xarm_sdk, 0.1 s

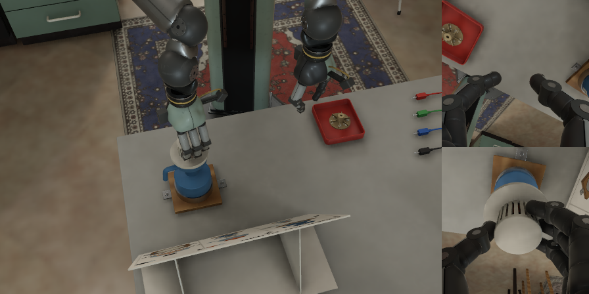R 609 -38 200, 1 0 -100, 83 56 1, 43, tips 0 -28 145, 23 20 145, 0 32 147, -23 24 146. L 489 224 233, 1 0 -100, 75 -66 1, 31, tips 0 25 145, 23 -102 129, 0 -23 146, -23 -100 132. Base. Camera 1291 155 1135, -58 -10 -81, -13 99 -3
right.set_servo_cartesian([609.0, -38.1, 200.1, 179.5, 0.3, 124.2])
right.set_gripper_position(287)
right.move_thumb(0.0, -28.4, 144.6)
right.move_index(23.0, 19.8, 144.7)
right.move_middle(0.0, 31.8, 146.7)
right.move_ring(-23.0, 24.2, 145.7)
left.set_servo_cartesian([489.4, 223.5, 232.5, 179.6, -0.2, 49.0])
left.set_gripper_position(210)
left.move_thumb(0.0, 25.5, 144.9)
left.move_index(23.0, -102.5, 129.2)
left.move_middle(0.0, -23.4, 146.3)
left.move_ring(-23.0, -99.6, 131.8)
base.move(0.0, 0.0, 0.0)

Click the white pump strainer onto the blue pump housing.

right.set_servo_cartesian([609.0, -38.6, 189.0, 179.8, 0.2, 124.2])
right.set_gripper_position(184)
right.move_thumb(0.0, -4.8, 136.8)
right.move_index(23.0, 13.7, 142.9)
right.move_middle(0.0, 9.2, 140.8)
right.move_ring(-23.0, 12.6, 142.7)
left.set_servo_cartesian([489.8, 223.5, 232.2, 179.6, -0.2, 49.0])
left.set_gripper_position(209)
left.move_thumb(0.0, 25.9, 144.8)
left.move_index(23.0, -102.8, 128.9)
left.move_middle(0.0, -22.9, 146.3)
left.move_ring(-23.0, -103.6, 127.9)
base.move(-0.1, 0.0, 0.0)
